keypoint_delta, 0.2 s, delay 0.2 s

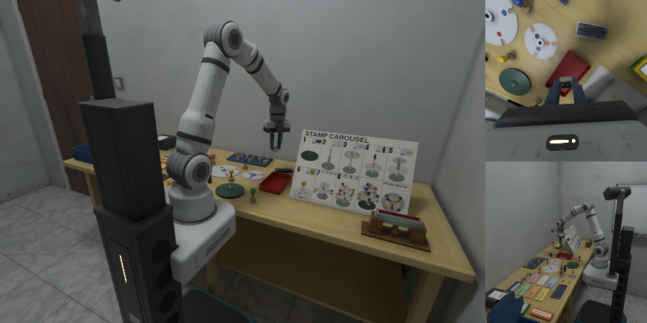R 153 342 1054, -1 100 1, 98 1 21, 23. Base. Camera 518, 0 37 93, 100 -1 0

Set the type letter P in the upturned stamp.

R558489394526500498479499497 B500500500
